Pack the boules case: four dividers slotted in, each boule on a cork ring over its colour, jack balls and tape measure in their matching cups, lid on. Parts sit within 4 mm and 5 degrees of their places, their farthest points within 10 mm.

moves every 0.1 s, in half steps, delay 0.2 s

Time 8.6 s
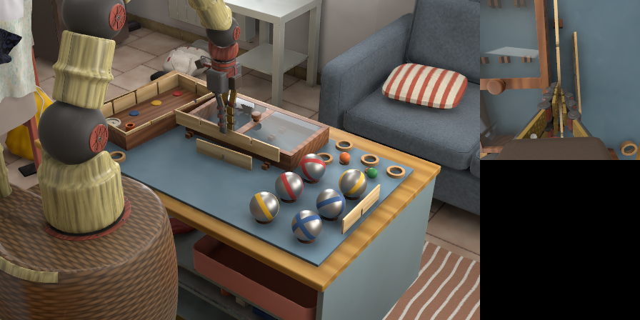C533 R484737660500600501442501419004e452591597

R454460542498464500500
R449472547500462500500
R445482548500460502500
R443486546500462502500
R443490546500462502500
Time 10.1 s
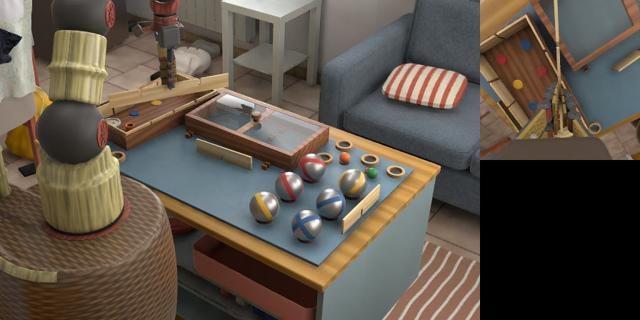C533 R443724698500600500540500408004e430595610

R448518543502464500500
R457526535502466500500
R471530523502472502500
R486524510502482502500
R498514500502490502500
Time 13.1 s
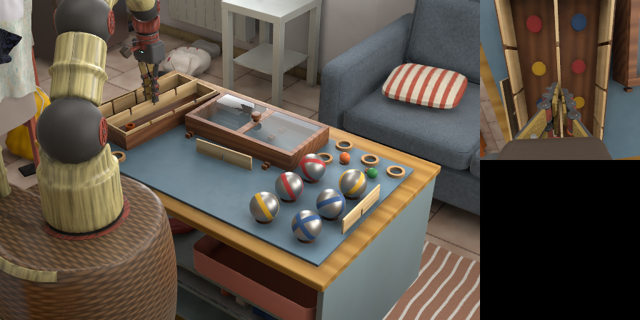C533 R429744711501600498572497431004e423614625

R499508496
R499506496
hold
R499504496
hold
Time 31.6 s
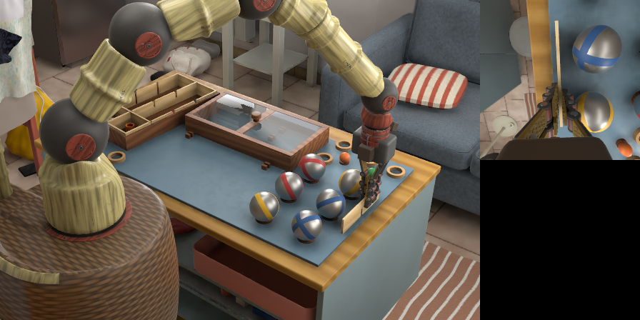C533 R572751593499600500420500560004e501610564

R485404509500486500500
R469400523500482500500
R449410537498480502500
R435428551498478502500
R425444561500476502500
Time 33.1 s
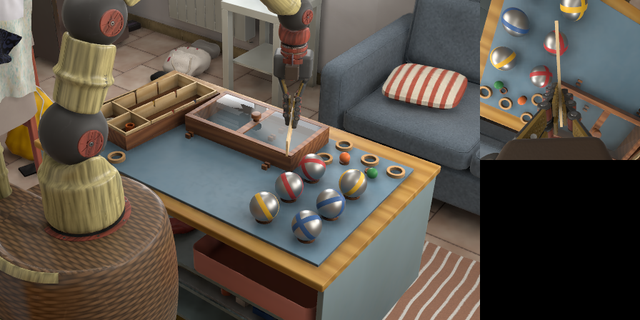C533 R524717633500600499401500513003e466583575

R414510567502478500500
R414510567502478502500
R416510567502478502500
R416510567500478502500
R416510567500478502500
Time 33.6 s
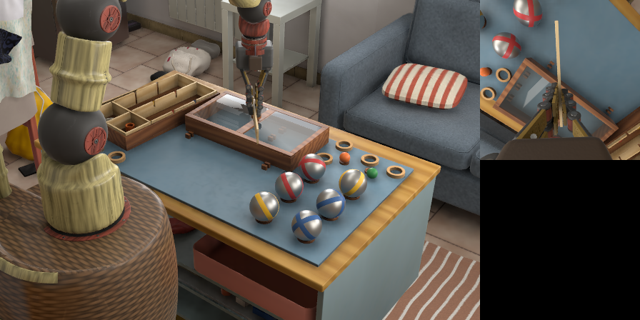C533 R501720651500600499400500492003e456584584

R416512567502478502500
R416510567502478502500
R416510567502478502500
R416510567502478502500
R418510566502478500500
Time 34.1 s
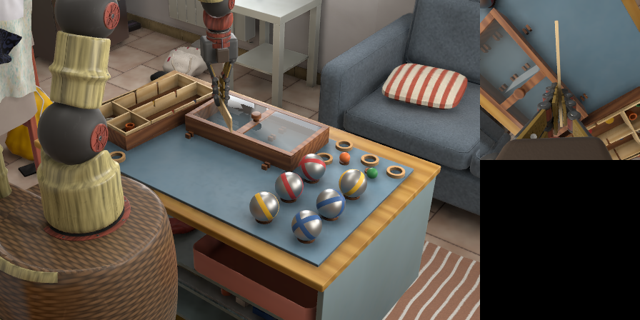C533 R479724670500600499404500472003e447587595

R418510566500478500500
R415510565500478502500
R416510567502478502500
R418510566502478502500
R417508564502478502500
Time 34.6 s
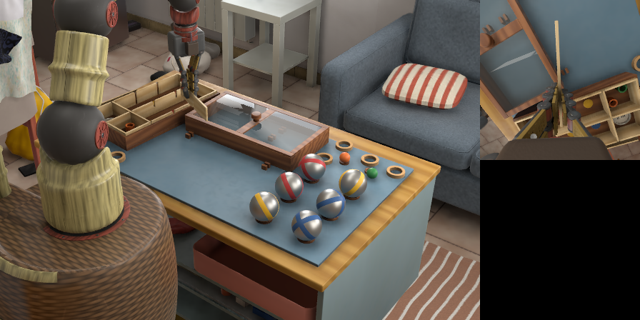C533 R456728689500600498412500452003e437594606

R415508565502478502500
R415510565502478500500
R417510564502478500500
R430514554500480502500
R446516541500484502500
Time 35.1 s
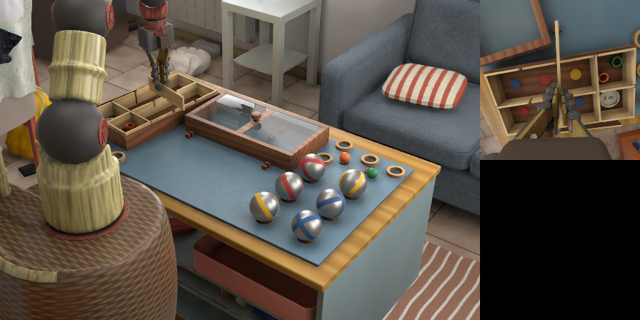C533 R434731708501600499424500435003e426605618

R471514523502490502500
R489510508
R498502498
hold
hold
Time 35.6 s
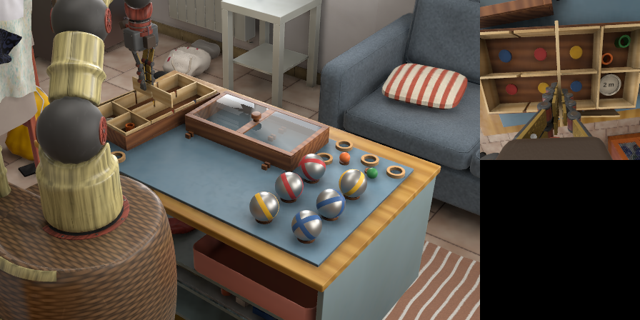C533 R424736716500600499431499428003e420613625

R502498498500498500500
hold
hold
hold
hold
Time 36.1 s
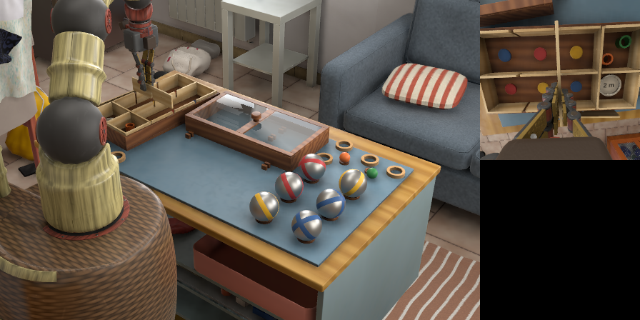C533 R424736716500600499431499427003e420614625

R501494494
R503494493
R503494493
hold
hold
hold
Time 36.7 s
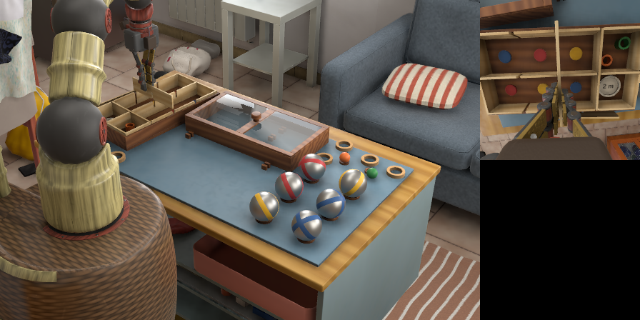C533 R424736716500600499431499427003e421613624

R502496498
R502500500
R502502500
R500506498
R499508496
R499508496
R501506496
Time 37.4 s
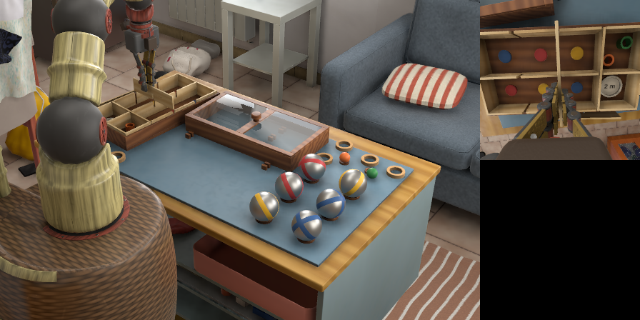C533 R424737716500600499431499427003e421614625

R501508496
R501508496
R499508496
R499508496
R499508496
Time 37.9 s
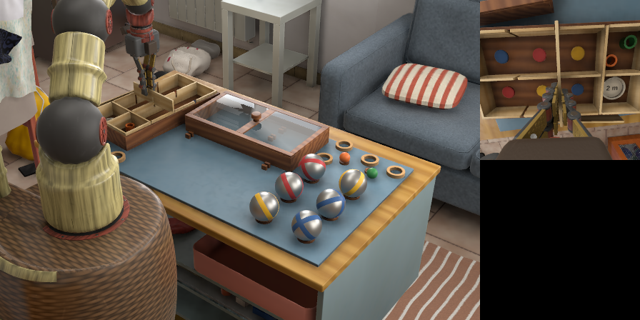C533 R424740716500600499431499427003e421616626

R502508498
R502508498
R501510496
R499508496
R499508496
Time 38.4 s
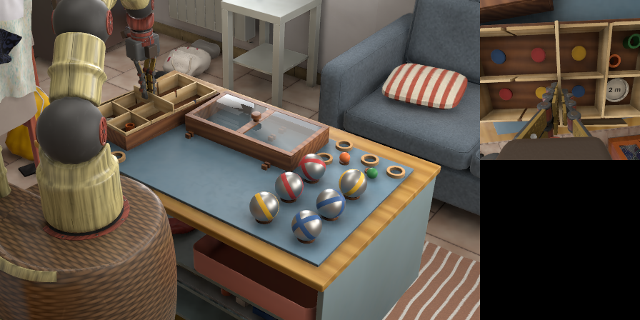C533 R424743716500600499431499427003e421618627

R499508496
R501508496
R502508498
R502508498
R499508496
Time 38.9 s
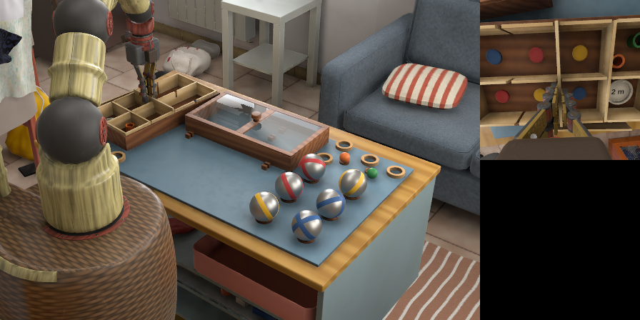C533 R424747716500600499431500427003e421619627

R499508496
hold
R500496498
hold
hold
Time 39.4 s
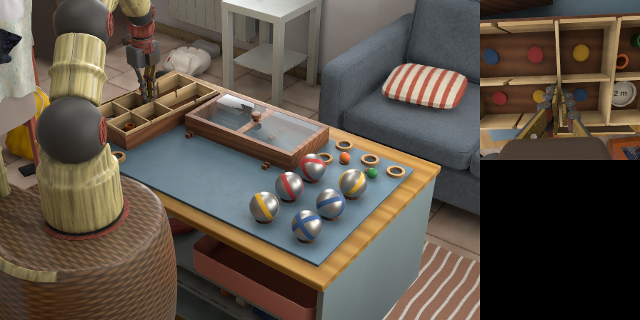C533 R424749716500600499431500427003e421621628

R501496496
hold
hold
R499496496500500500511
hold
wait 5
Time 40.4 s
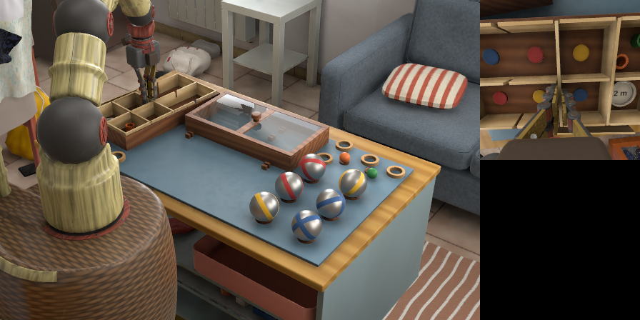C533 R424749716500600499431500427003e421620628

R502496498
hold
hold
R502492498
R499476496
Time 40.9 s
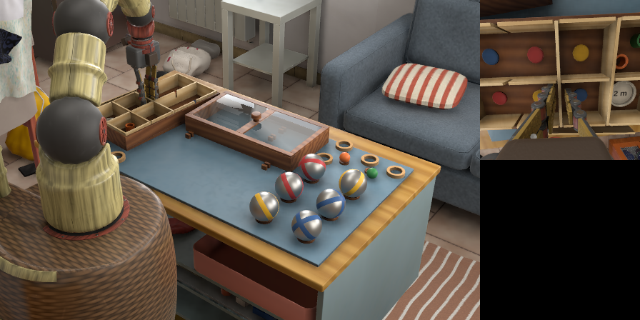C533 R424749716500600499431499427017e421621628

R499456496
R499432496500496500500
R497422494500492500495
R489440494500480500500
R478468491498468500500
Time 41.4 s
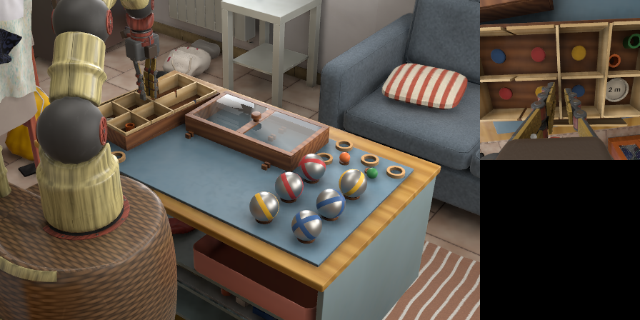C533 R424741716500600499432500427017e421616626

R470488493498464500500
R466494493500462500500
R466498491500462500500
R468500489500462500500
R468502491500464500500
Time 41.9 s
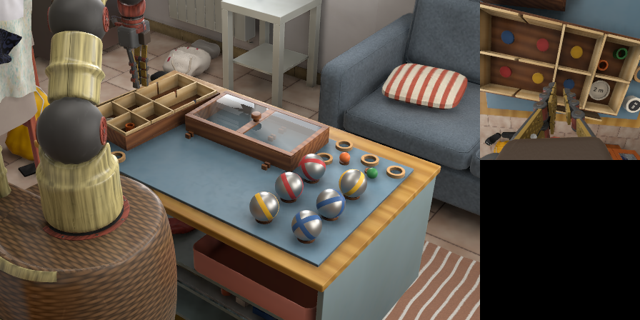C533 R419733715500600499451499413013e417611623

R468502491500464502500
R468504491500464502500
R468504491500462500500
R466502491502462500500
R466500491502464500500
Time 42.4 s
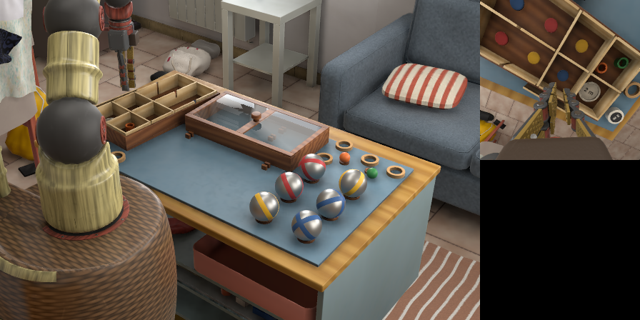C533 R409734713500600499487499401012e413611623

R468500491500464500500
R468502491500462500500
R468504491500462502500
R468502491500464502500
R468500491500464500500
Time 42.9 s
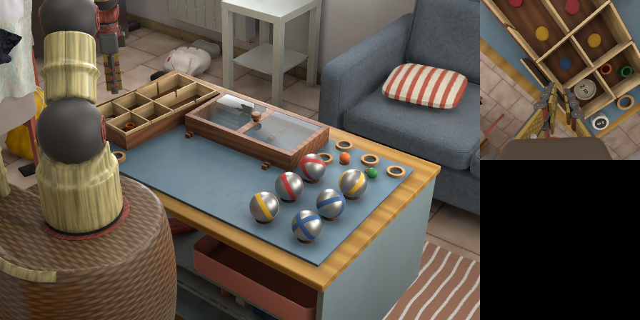C533 R400736712501600499522499402012e408611622

R466502491500464500500
R468506491500464500500
R470508493500464500500
R477510494500468500500
R485512494500474502500
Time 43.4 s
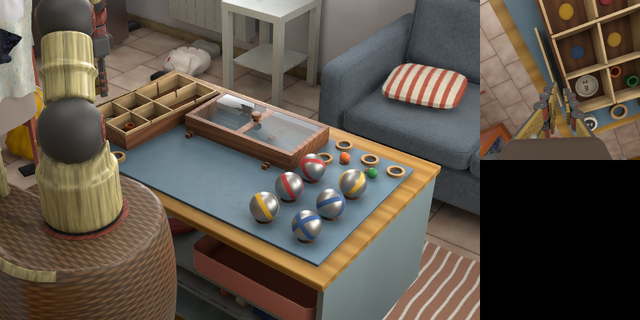C533 R391738710500600499554499416012e404612622

R493510495500482502500
R497504496500490500500
R499498496
hold
hold
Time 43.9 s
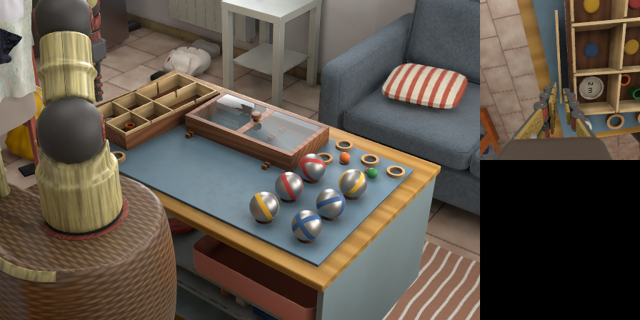C533 R388741710500600499570499428012e402614623

hold
R502508498
R504518499
R504526497
R502522498
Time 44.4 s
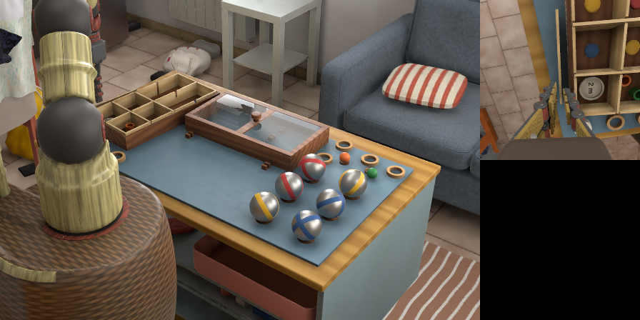C533 R388743710500600499570499429012e402614623

R499520496
R499516496502500500488
R501510496
hold
hold
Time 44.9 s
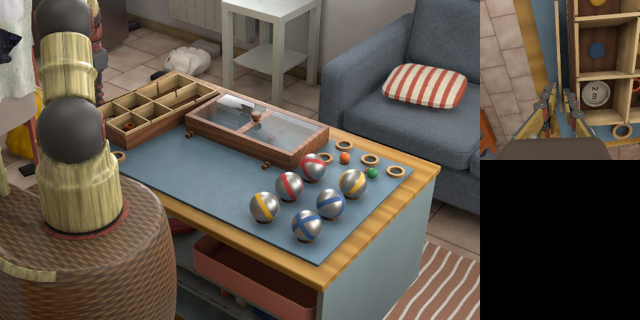C533 R388749710500600500570499429012e401618625

hold
R500496498
hold
hold
hold
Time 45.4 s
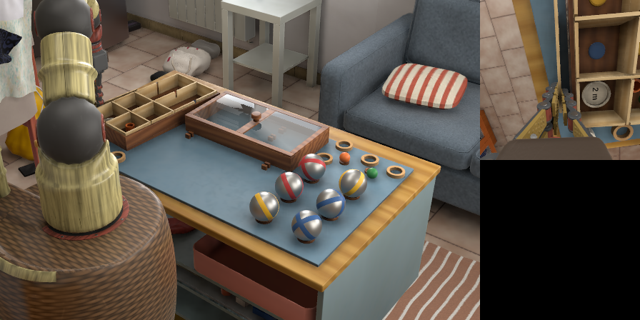C533 R388750710500600500570500429004e401618625

R501476496
R501452496
R502424498500496500500
R508414497500490500500
R524430500500478500500
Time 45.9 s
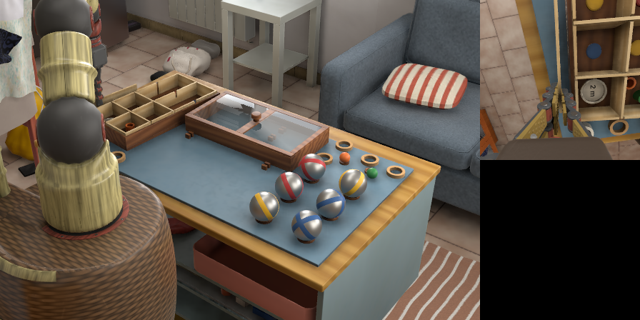C533 R388746710500600500570500429003e402615624

R545460503500468500500
R558484505498464500500
R560490506500462500500
R560494504500462498500
R559494502500462498500
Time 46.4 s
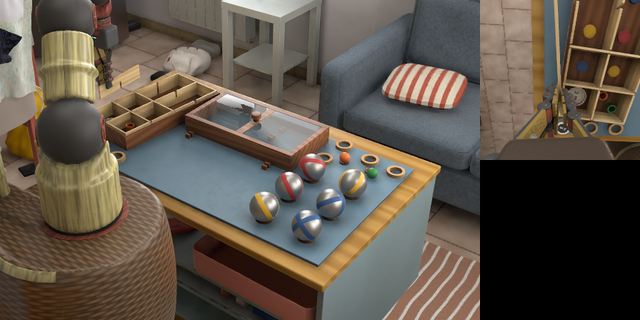C533 R398732711500600500586500449003e407608620

R557494503500460500500
R560494504502460500500
R560494504502462500500
R561494504500462498500
R559494502500462498500
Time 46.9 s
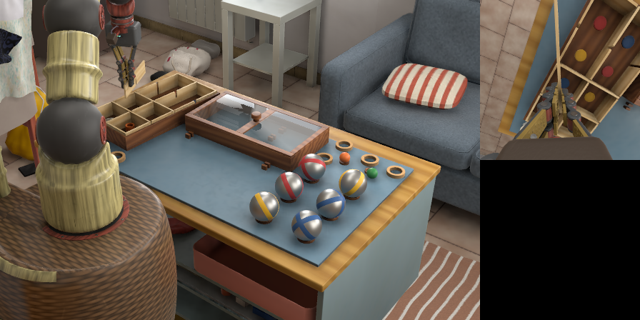C533 R412731713500600500598500480003e414608621

R560496504500462500500
R560494504502462500500
R560494504502462500500
R559492502500462498500
R559494502500462498500
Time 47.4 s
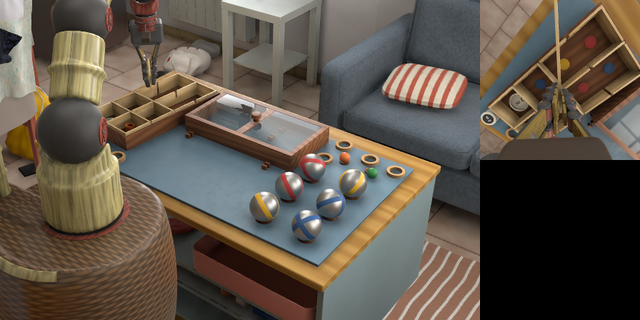C533 R429731715500600500598500519003e423610622

R560494504502462500500
R560496504502462500500
R560498504500462500500
R556502505500462500500
R547512502500466498500
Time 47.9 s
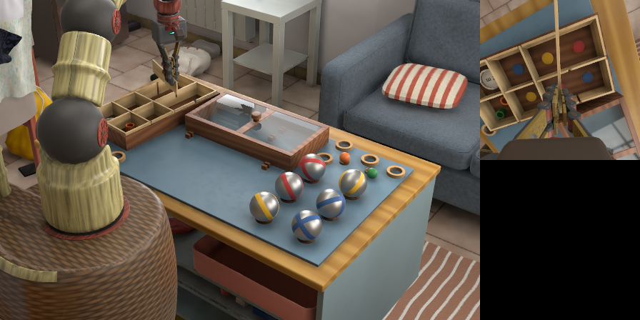C533 R445731717499600500585500552003e431612623

R535518500502472498500
R518514497502482500500
R508508497502490500500
hold
R499498496
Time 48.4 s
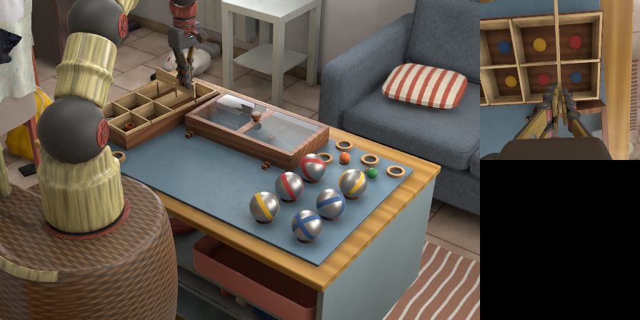C533 R455735718499600500570500572003e436617625

hold
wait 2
R499498496500500502500
R499502496
R501506496
R501506496
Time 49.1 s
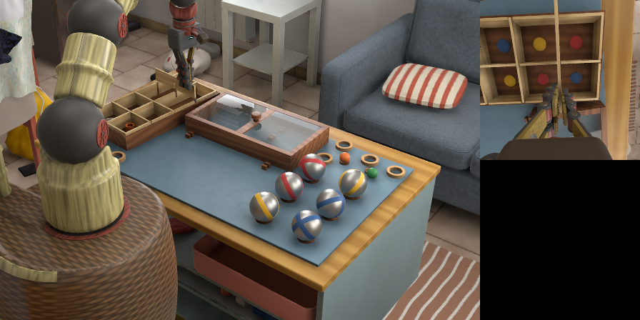C533 R455735718499600500569500572003e436617625

R501506496
R499508496
R499508496
R500508498
R501508496
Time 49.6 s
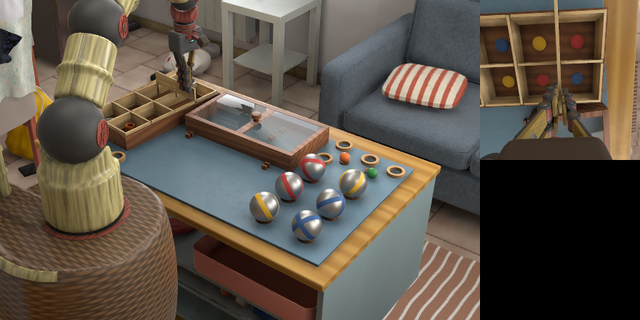C533 R455738717499600500569500572003e437618626

R499496496
hold
hold
hold
hold
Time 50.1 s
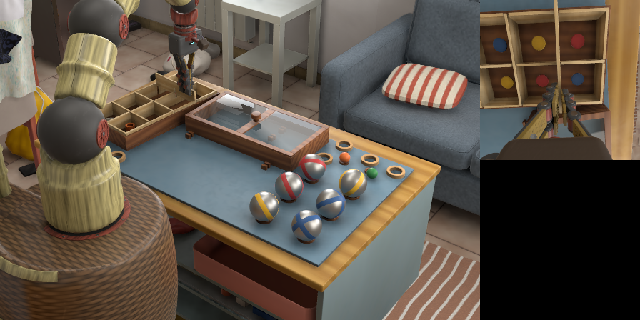C533 R455739717499600500569500572003e437619626

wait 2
R502498498
R502502498
R501508496
R501510496
R499510496
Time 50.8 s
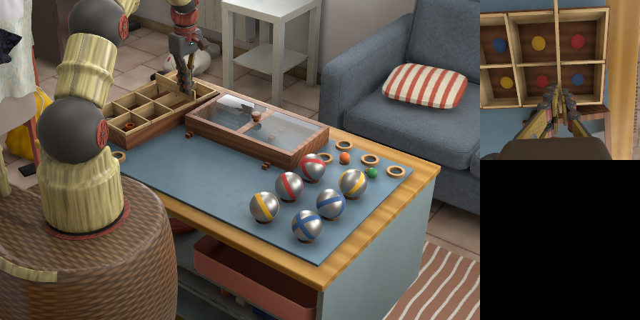C533 R455740718499600500569500572003e437619626

R500508498
R500508498
R502506498
R501506496
R499508496
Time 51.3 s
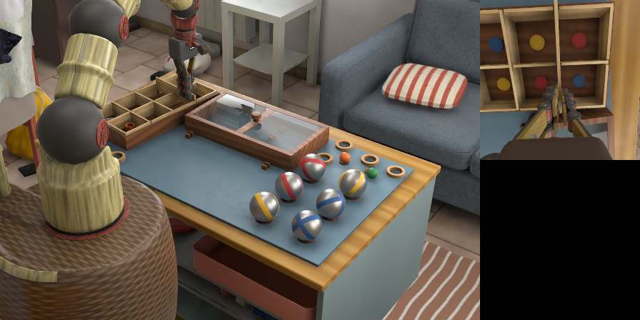C533 R455743717499600500569501572003e437621627

R499510496
R500508498
R502508498
R501508496
hold
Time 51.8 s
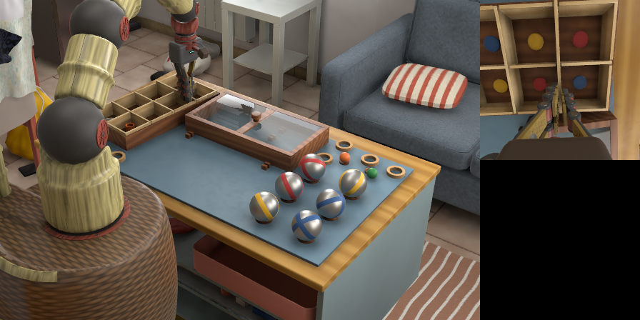C533 R455746718499600500569501572003e437623627

hold
R499498496498500500500
R499500496
R499504496500500500500
R499506496
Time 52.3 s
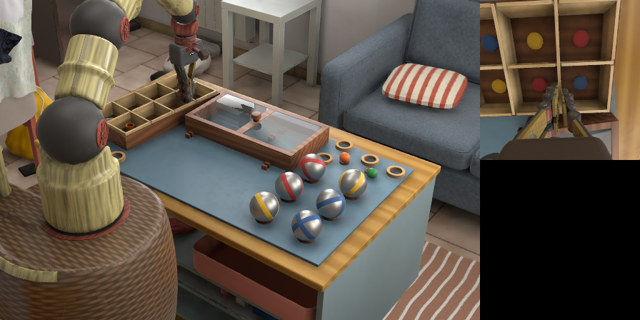C533 R455747717499600499569501572003e437624628

R499508496
hold
R502498498500500500500
hold
hold
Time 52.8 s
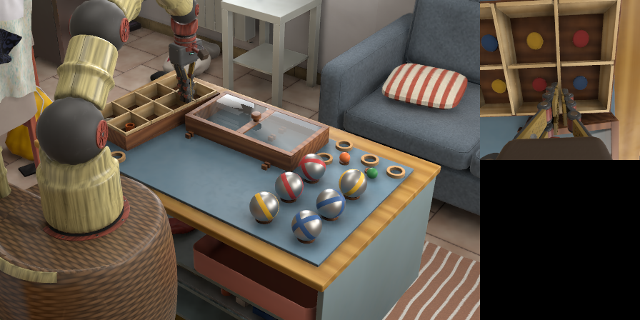C533 R455747718499600500569501572003e437625628

R499498496
hold
hold
R499498496500500500511
hold
hold
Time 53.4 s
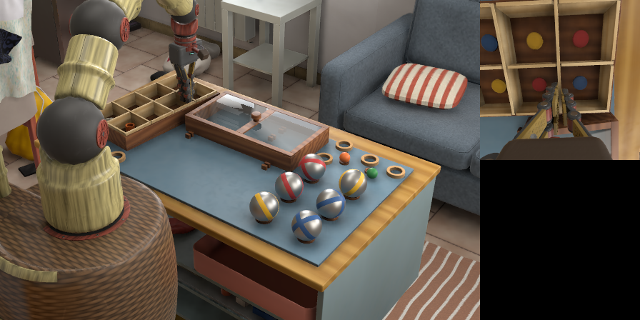C533 R455747718500600500569501573003e437624628

hold
hold
hold
hold
hold
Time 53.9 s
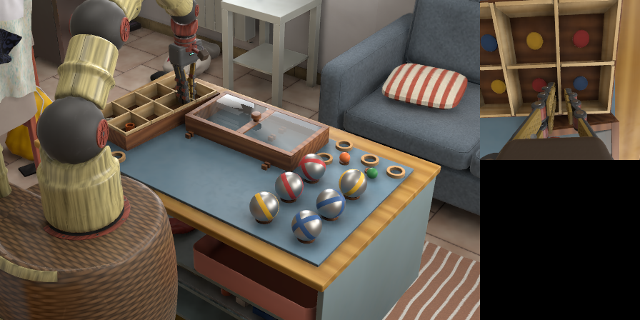C533 R455748718500600499569501573017e437624628

R501492496
R501474496
R501452496
R507424495500502500500
R520412487500504500540
R552432469500510500540
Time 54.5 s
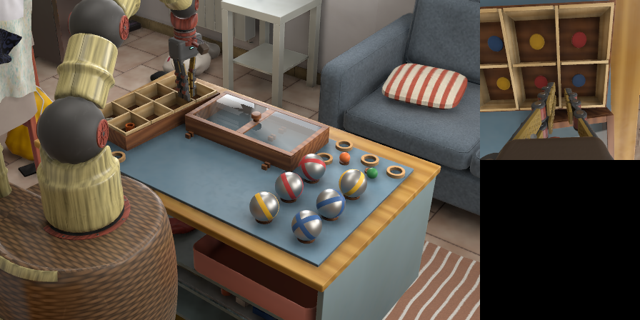C533 R455743717500600500569501573017e437621627

R583470452500514502540
R600494443498516502540
R602498445498518500540
R598498445500518500540
R598498443500516500535
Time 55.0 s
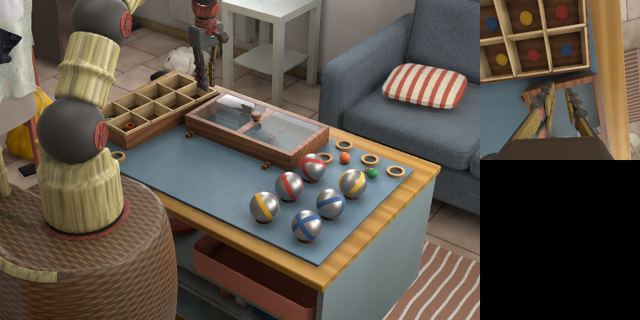C533 R473731707499600500576501564023e444611619

R598496441500516498500
R600498443500516498500
R600500443500516500500
R600498445500516500500
R598498445500516500500
